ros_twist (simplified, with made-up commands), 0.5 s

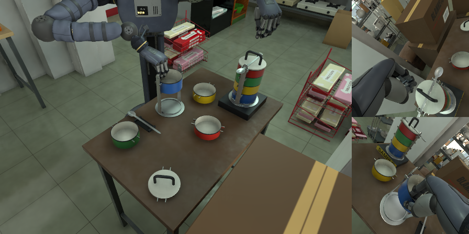R 396 40 159, 6 12 -99, 48 87 14, 0, tips 18 41 123, 21 55 127, 5 48 122, -12 47 121, -26 51 109. L 459 411 352, -1 0 -100, -99 -15 1, 0, tips 13 -44 119, 21 -48 125, 4 -50 125, -12 -51 122, -27 -53 109. Camera 1277 12 734, -72 8 -69, 10 99 0

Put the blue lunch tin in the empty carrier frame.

right_twist: {linear: {x: 0.000, y: 0.000, z: -0.178}, angular: {x: 0.00, y: 0.00, z: 0.00}}
right_gripper: {position: 0.000}
right_thumb: {thumb_x: 0.000, thumb_y: 0.000, thumb_z: 0.000}
right_index: {index_x: 0.000, index_y: 0.000, index_z: 0.000}
right_middle: {middle_x: 0.000, middle_y: 0.000, middle_z: 0.000}
right_ring: {ring_x: 0.000, ring_y: 0.000, ring_z: 0.000}
right_little: {little_x: -0.003, little_y: 0.002, little_z: 0.000}
left_twist: {linear: {x: 0.000, y: 0.000, z: 0.000}, angular: {x: 0.00, y: 0.00, z: 0.00}}
left_gripper: {position: 0.000}
left_thumb: {thumb_x: 0.003, thumb_y: -0.011, thumb_z: -0.004}
left_index: {index_x: -0.002, index_y: 0.006, index_z: -0.003}
left_middle: {middle_x: 0.000, middle_y: 0.003, middle_z: -0.002}
left_ring: {ring_x: 0.000, ring_y: 0.000, ring_z: 0.000}
left_little: {little_x: 0.000, little_y: 0.000, little_z: 0.000}
